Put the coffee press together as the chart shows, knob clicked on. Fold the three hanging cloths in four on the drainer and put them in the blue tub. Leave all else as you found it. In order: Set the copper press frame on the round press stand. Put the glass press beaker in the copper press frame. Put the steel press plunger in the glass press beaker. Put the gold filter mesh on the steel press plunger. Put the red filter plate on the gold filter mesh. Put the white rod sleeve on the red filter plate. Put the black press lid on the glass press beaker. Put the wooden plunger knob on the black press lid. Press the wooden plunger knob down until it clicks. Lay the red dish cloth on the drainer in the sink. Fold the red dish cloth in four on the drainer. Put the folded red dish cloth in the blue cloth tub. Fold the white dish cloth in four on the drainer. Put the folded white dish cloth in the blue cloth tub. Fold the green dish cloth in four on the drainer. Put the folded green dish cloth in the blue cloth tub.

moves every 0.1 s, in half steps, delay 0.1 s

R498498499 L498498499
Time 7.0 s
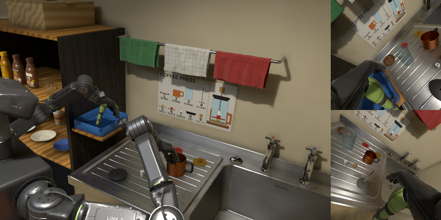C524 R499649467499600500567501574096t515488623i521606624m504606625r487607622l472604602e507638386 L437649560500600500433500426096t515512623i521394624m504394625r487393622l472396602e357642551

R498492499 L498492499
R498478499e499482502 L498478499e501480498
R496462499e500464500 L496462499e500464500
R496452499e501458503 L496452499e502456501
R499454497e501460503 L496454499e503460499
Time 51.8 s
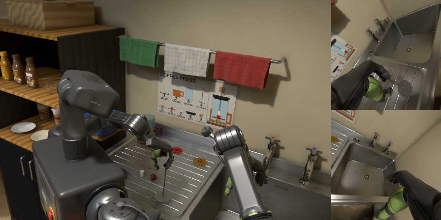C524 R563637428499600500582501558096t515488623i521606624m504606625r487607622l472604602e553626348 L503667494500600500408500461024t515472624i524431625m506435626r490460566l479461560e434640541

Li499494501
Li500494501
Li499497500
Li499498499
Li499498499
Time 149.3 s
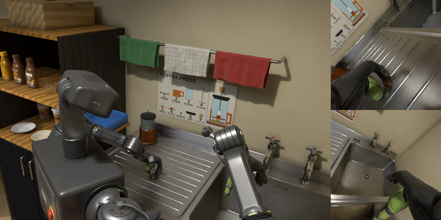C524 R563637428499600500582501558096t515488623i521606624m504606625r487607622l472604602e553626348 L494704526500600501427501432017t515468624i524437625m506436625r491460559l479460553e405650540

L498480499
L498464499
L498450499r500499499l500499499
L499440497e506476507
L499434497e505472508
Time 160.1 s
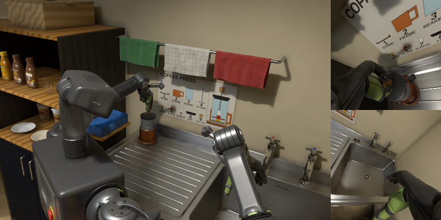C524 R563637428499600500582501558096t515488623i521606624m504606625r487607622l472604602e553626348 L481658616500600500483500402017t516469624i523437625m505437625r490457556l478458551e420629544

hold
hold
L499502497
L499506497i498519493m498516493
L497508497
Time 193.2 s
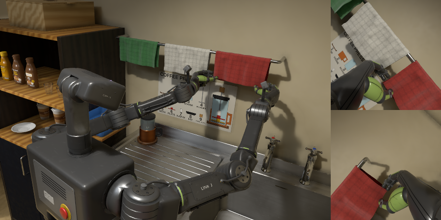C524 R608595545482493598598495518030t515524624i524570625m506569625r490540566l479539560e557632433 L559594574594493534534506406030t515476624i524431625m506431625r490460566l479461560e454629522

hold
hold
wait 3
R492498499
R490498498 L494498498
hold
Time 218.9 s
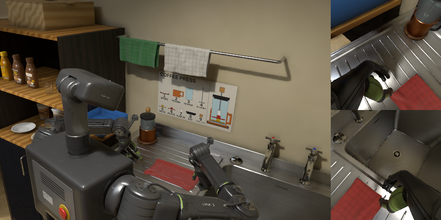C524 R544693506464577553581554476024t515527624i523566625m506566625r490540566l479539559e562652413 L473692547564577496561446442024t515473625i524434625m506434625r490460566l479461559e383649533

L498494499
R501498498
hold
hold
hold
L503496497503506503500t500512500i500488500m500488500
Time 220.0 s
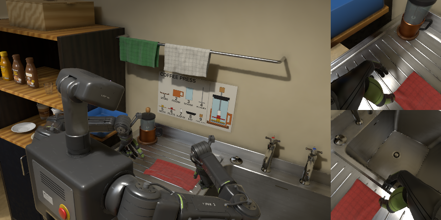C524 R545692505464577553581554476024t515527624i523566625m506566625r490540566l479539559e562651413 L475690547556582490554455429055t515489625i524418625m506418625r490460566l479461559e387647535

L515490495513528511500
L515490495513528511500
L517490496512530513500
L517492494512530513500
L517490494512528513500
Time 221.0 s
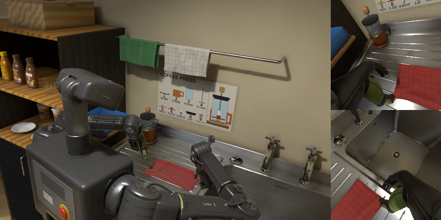C524 R545692505464577553581554476024t515527624i523566625m506566625r490540566l479539559e562651413 L483687545526596487513483402056t515489625i524418625m506418625r490460566l479461559e399642538

L516490493512530513500
L516492493512530513500
L516490493512528513500
L516492493512528513500
L516492493512530513500
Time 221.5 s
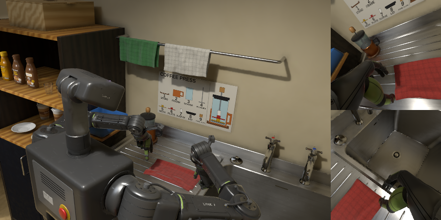C524 R545692505464577553581554476024t515527624i523566625m506566625r490540566l479539559e562651413 L487685544510599493486494401056t515489625i524418625m506418625r490460566l479461559e404640539

R499498497 L517492494511530511500
L516494493511530511500
L516494493509530510500
L517496494505532504500
L517500494502534501500e493490502
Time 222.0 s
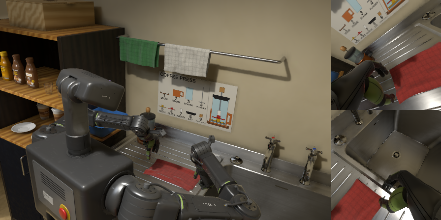C524 R545692505464577553581554476024t515527624i523566625m506566625r490540566l479539559e562651413 L492684543500600500458500409056t515489625i524418625m506418625r490460566l479461559e407638539

L517502494500534500500
L519500495501534498500
L519500495501534498500
L517500494500534500500
L517500494498534499500
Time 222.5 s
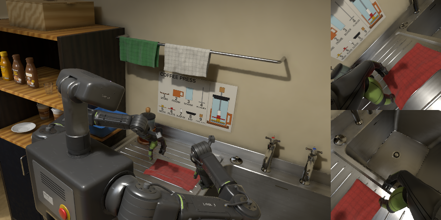C524 R545692505464577553581554476024t515527624i523566625m506566625r490540566l479539559e562652413 L497685541500600500431500428056t515489625i524418625m506418625r490460566l479461559e405637539

L519500495498534499500
L519500495501534498500
L519500495501534498500
L517502494500534500500
L517502494500534500500
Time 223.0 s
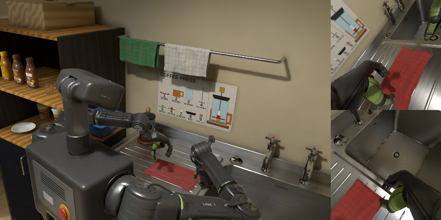C524 R545692505464577553581554476024t515527624i523566625m506566625r490540566l479539559e562652413 L502686541500600500413500452056t515489625i524418625m506418625r490460566l479461559e405638539

L517500494500534500500
L517500494500534500500e511498500
L520500493501534498500e517494500
L520500493501534498500
L517502494500534500500
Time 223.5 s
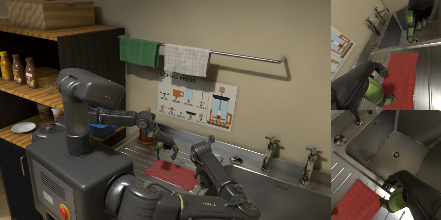C524 R545692505464577553581554476024t515527624i523566625m506566625r490540566l479539559e562651413 L508687539500600500401500486056t515489625i524418625m506418625r490460566l479461559e409637539

L517502494500534500500
L519502495500534500500
L517504494500534500500
L516512493500536500500
L514518492500536500500
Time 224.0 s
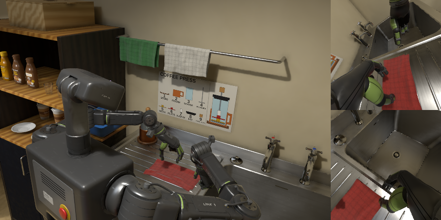C524 R545692505464577553581554476024t515527624i523566625m506566625r490540566l479539559e562651413 L514689538500600500402500519056t515489625i524418625m506418625r490460566l479461559e416640538

L513520494500532500500
L511522494501530498500
L508520495501526498500
L506516496500522500500
L504512495500518500500
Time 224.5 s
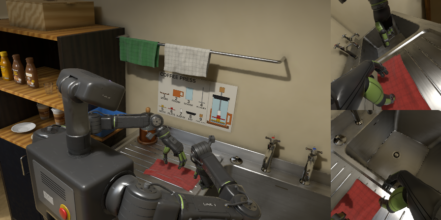C524 R545692505464577553581554476024t515527624i523566625m506566625r490540566l479539559e562651413 L517695537500600499410500545056t515489625i524418625m506418625r490460566l479461559e424645535

L504508495502512501500
L501504498502506501500
L499500497500502500500
hold
hold
hold
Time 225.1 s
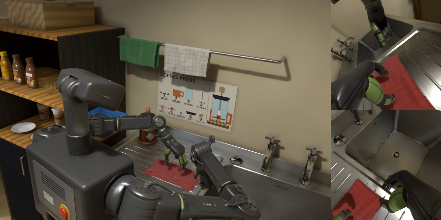C524 R545692505464577553581554476024t515527624i523566625m506566625r490540566l479539559e562651413 L518696537500600500413500550056t515489625i524418625m506418625r490460566l479461559e426646535

L498498499
L498504499
L500514500
L500520500
L499522502
L499520502e508504497
L501518498
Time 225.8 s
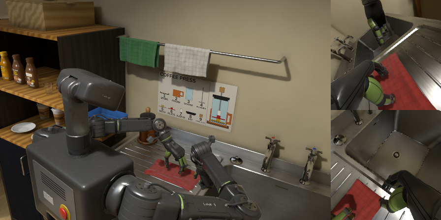C524 R545692505464577553581554476024t515527624i523566625m506566625r490540566l479539559e562651413 L518702537500600500413500550056t515489625i524418625m506418625r490460566l479461559e427648534

L501516498
L498514499
L498508499
hold
hold
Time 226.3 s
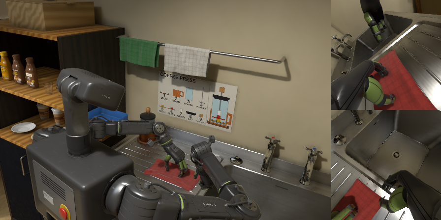C524 R545692505464577553581554476024t515527624i523566625m506566625r490540566l479539559e562651413 L518705537500600500413500550056t515489625i524418625m506418625r490460566l479461559e427649533

hold
L496502499499500497500t500495500i500505500m500505500
L496502499498500495500
Li500505500m500505500
Lt500495500i500505500m500505500
L499504497m500505500
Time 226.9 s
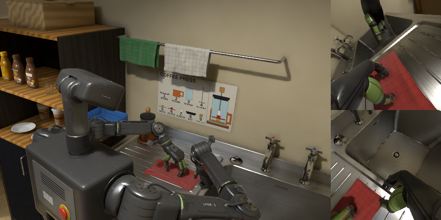C524 R545692505464577553581554476024t515527624i523566625m506566625r490540566l479539559e562651413 L518705537502600499413502550048t515487625i524424625m506423625r490460566l479461559e426650533

Lt500495500i500504500m500505500
Lt500495500i500504500m500505500
Lt501495500i500504500m500505500
Lt501495500i500504500m500505500
Lt501494500i500504500m500505500
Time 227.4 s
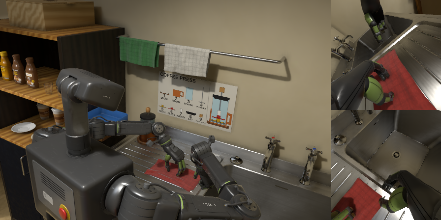C524 R545692505464577553581554476024t515527624i523566625m506566625r490540566l479539559e562651413 L518705537502600499413502550037t514483625i524430625m506431625r490460566l479461559e427650533

L497504497499500497500t501494500i500504500m500505500
Lt500494500i500504500m500505500
Lt500494500i500504500m500505500
L498504499498500499500t500494500i500504500m500505500
Lt501494500i500504500m500505500
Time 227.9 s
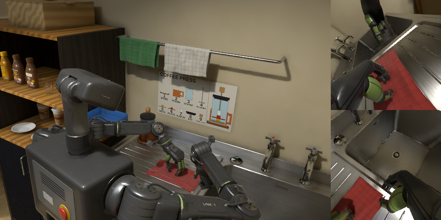C524 R545692505464577553581554476024t515527624i523566625m506566625r490540566l479539559e562651413 L518705537503600499413503550024t514476625i524436625m506439625r490460566l479461559e426650533

Lt501494500i500504500m500505500
L497504497499500497500t500494500i500504500m500505500
Lt500494500i500504500m500505500
L497504497498500499500t500494500i500504500m500505500
Lt500494500i500505500m500506500
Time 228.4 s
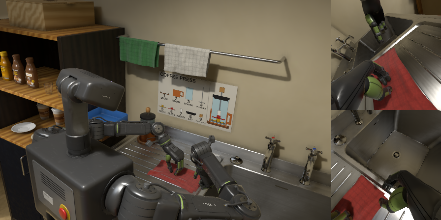C524 R545692505464577553581554476024t515527624i523566625m506566625r490540566l479539559e562651413 L518705538504600498413504550006t514467625i524443625m506448626r490460566l479461559e426650533

L497504497498500499500t501494500i500505500m500505500
Lt501494500i500505500
Lt501493499i500505499
Lt500492499i500505499
Lt500493499
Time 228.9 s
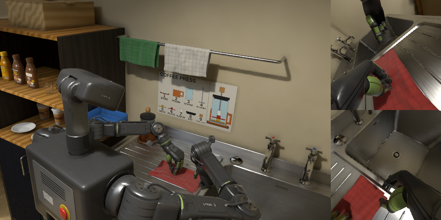C524 R545692505464577553581554476024t515527624i523566625m506566625r490540566l479539559e562651413 L518705537504600498413505550000t515461625i524450625m507452626r490460566l479461559e426650533

Lt500493499
Lt501492497i498503499m499504498
Lt502485495i497506498m499507496r500500498l500500499
L496504499t501492497i499500500m500501498
L496502499t501511500i502484503m501484501r500499500
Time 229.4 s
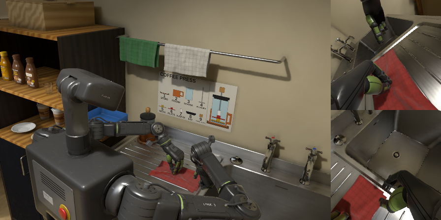C524 R545692505464577553581554476024t515527624i523566625m506566625r490540566l479539559e562651413 L518705537504600497413505550000t515458625i523452625m506452626r490460565l479461559e426650533

Lt500526500i501474502m501473502r500500501l501500501
Lt500526500i501471499m500474500r500500502
Lt500529499i499474497m499476498r500500501l500500501
Lt500523498i498481496m499484497
Lt500519498i499495499m499494499
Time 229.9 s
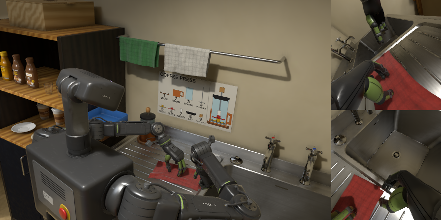C524 R545692505464577553581554476024t515527624i523566625m506566625r490540566l479539559e562651413 L518705537504600497413505550053t515486624i524418625m506418625r490460566l479461559e426650533

Li500501500m500501500
Lt500508499i501503501m500500501
Lt500491502i500504501m500502501r500500499l500500499
L496500499502500501500t501479501i500507500m500506499r500500497l501500497
Lt501472500i499510499m500509498
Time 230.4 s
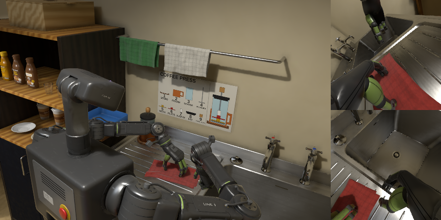C524 R545692505464577553581554476024t515527624i523566625m506566625r490540566l479539559e562651413 L518705537504600498413504549064t515497623i523418625m506416625r490460565l478461559e426650533

Lt502477498i499509499m500509498r500500497l501499497
L499502497499500502500t500505501i501496501m500498502r500500499l500500499
Lt499517502i501491501m500493502r500500502l500500502
Lt499520501r500500502
Lt500515500r500500502
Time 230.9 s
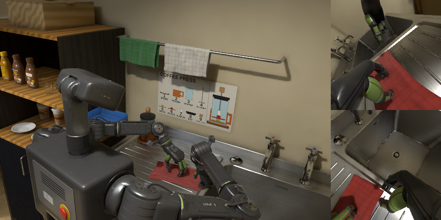C524 R545692505464577553581554476024t515527624i523566625m506566625r490540566l479539559e562651413 L518705537502600498413503550050t515485625i524419625m506419625r490460564l479461557e426650533

Lt500510500r500500502l500500502
Lt501505500
Lt501502500
Lt501499500
L498502499500500500500t501498500
Lt501497500
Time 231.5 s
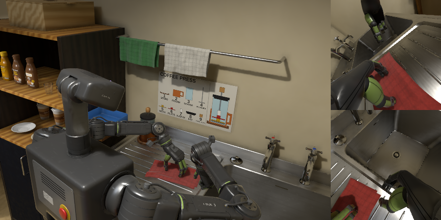C524 R545692505464577553581554476024t515527624i523566625m506566625r490540566l479539559e562651413 L518705537502600499413502550062t515495624i524418625m506417625r490460566l479461560e427650533

Lt501496500
Lt501495500
Lt501494500
Lt501494500
Lt501494500m500501500
Lt501495500
hold
Lt501496501
L497496497
L497486497500498500500
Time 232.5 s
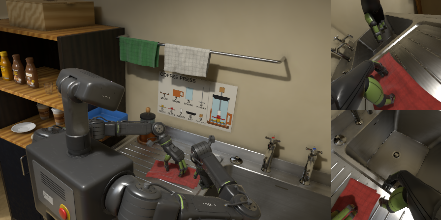C524 R545692505464577553581554476024t515527624i523566625m506566625r490540566l479539559e562651413 L518705537502600499413502550055t515488624i524418625m506418625r490460566l479461560e426650533

L498484499500496500500t500499500
L498488499t499502500
Lt499503500
hold
hold
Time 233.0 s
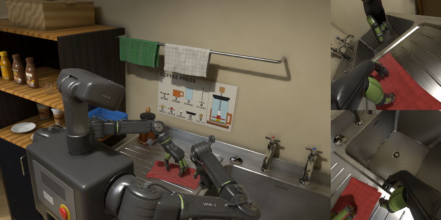C524 R545692505464577553581554476024t515527624i523566625m506566625r490540566l479539559e562651413 L518703537501600499412502548055t515488625i524418625m506418625r490460566l479461560e426649534

L501498498500496500500t500508500i500493500m500493500
L501498498502494501500
L501496498502492501500
L501496498500490500500m500498500
L499498497500492500500
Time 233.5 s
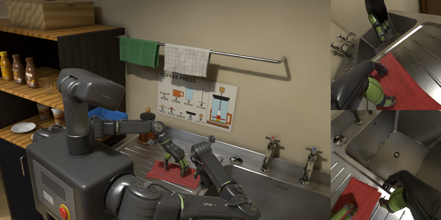C524 R545692505464577553581554476024t515527624i523566625m506566625r490540566l479539559e562651413 L519703537501600499410501543069t515495625i524411625m506411625r490460566l479461560e425648534

L500498496500492500500
L501498496500492500500
L501496498500492500500
L501496498500490500500
L501500498502490501500
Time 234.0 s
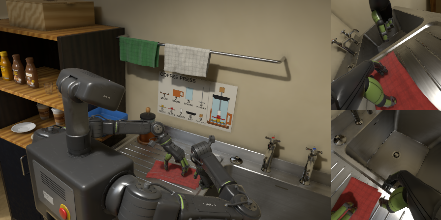C524 R545692505464577553581554476024t515527624i523566625m506566625r490540566l479539559e562651413 L519703537501600499406501535070t515496625i524411625m506411625r490460566l479461560e424648534

L499506497
L499510497500498500500
L498512499
L498510499
hold
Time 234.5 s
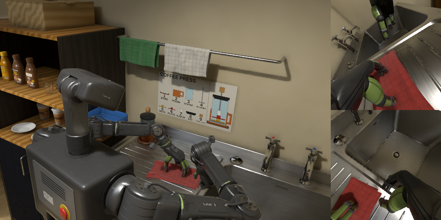C524 R545692505464577553581554476024t515527624i523566625m506566625r490540566l479539559e562651413 L520705537501600500405501532070t515496625i524411625m506411625r490460566l479461560e424649534

hold
Lt500490500i500512500m500512500
hold
Lt500490500i500505500m500506500
L497506497t500501500i500501500m500501500
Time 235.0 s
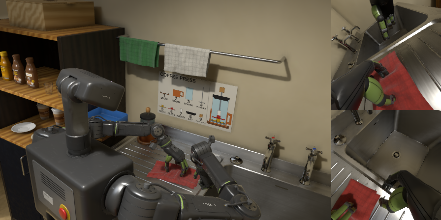C524 R545692505464577553581554476024t515527624i523566625m506566625r490540566l479539559e562651413 L520705537501600500405501532053t515489625i524421625m506421625r490460566l479461560e424649534

Lt500490499i499506499m500506499r500500498l500500499
Lt501479497i499512498m500511497r500500497l500500497
Lt502470494i499515497m500515496
Lt502479495i499512498m500512497r500500497l501499497
Lt501494499i500507500m500507500r500500497
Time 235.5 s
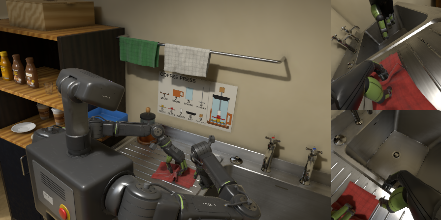C524 R545692505464577553581554476024t515527624i523566625m506566625r490540566l479539559e562651413 L520706537500600500405500532012t516463620i523436623m506436622r490460563l479460557e424649534

Lt500504502m500503502r500500497l501499498
Lt499507503i501500502r500500497l500500498
Lt499506502i501500501l500500498
Lm500501501r499499498l500500498
Lt499504501i500500501r499498499l500500499
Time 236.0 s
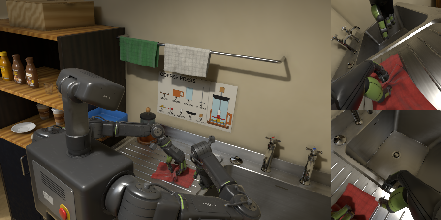C524 R545692505464577553581554476024t515527624i523566625m506566625r490540566l479539559e562651413 L520705537501600500405501532013t516468623i523440624m506440624r490459558l479459553e424649534

Lm500500501r500499501l500500501
Lt500504502r500500503l500501502
Lt500503501l501501503
Lt500496500i500503500m500503500r500500503
Lt501486496i499508498m500508497r500500501
Lt502477492i498512496m499512495r500499498l500499498
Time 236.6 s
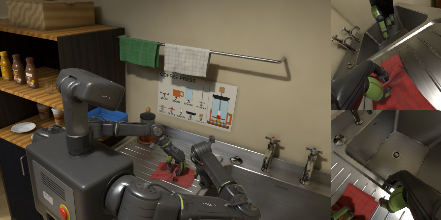C524 R545692505464577553581554476024t515527624i523566625m506566625r490540566l479539559e562651413 L520705537501600500405501532011t515468623i523442625m506441624r490459562l479460556e424649534

Lt502479492i498511496m499511495
Lr500500497
Lt502481492i499510496m500510496r500499497l500499498
Li499511496
Lt503480492i498512496m499511495r500499498l500499498
